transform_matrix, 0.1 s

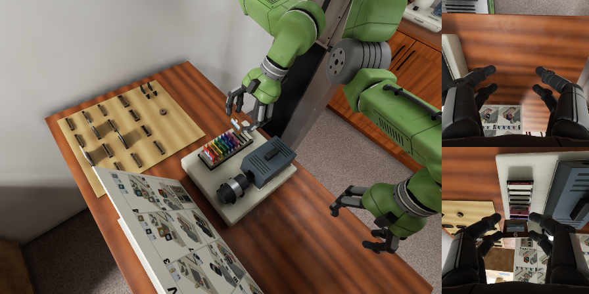R 280 78 168, 31 -10 -95, 0 99 -10, 46, tips 19 -31 147, 18 31 147, -18 32 146, -18 -32 147. L 258 444 151, 0 0 -100, 0 100 0, 67, tips 18 41 146, 18 -41 146, -18 -41 146, -18 41 146. Base. Camera 600 329 623, -39 -39 -83, -78 62 8
right matrix: -0.952 -0.002 0.305 0.280 -0.034 0.995 -0.098 0.078 -0.303 -0.104 -0.947 0.168; gripper: 0.046; thumb: 0.019 -0.031 0.147; index: 0.018 0.031 0.147; middle: -0.018 0.032 0.146; ring: -0.018 -0.032 0.147
left matrix: -1.000 -0.001 -0.003 0.258 -0.001 1.000 -0.004 0.444 0.003 -0.004 -1.000 0.151; gripper: 0.067; thumb: 0.018 0.041 0.146; index: 0.018 -0.041 0.146; middle: -0.018 -0.041 0.146; ring: -0.018 0.041 0.146
base: 0.000 0.000 0.000

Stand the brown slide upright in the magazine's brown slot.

right matrix: -0.956 -0.004 0.295 0.269 -0.036 0.994 -0.103 0.084 -0.293 -0.109 -0.950 0.146; gripper: 0.047; middle: -0.018 0.029 0.146; ring: -0.018 -0.028 0.147
left matrix: -1.000 -0.001 -0.003 0.259 -0.001 1.000 -0.004 0.444 0.003 -0.004 -1.000 0.151; thumb: 0.018 0.042 0.146; index: 0.018 -0.042 0.146; middle: -0.018 -0.042 0.146; ring: -0.018 0.042 0.146
